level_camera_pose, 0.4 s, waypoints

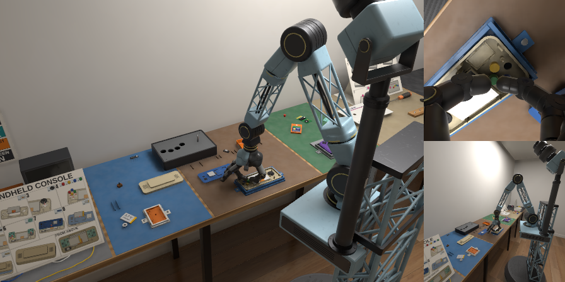R 136 1088 1336, -2 100 1, -95 -3 30, 6, tips 0 -16 158, 30 111 167, 0 13 161, -30 111 168. Base. Camera 1115, -1 55 84, 100 3 0
R534772584498600501405497530006t500500500i500500500m500500500r500500500 B500500500

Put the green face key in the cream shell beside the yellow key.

R534772584498600501405497530008t500499500m500501500
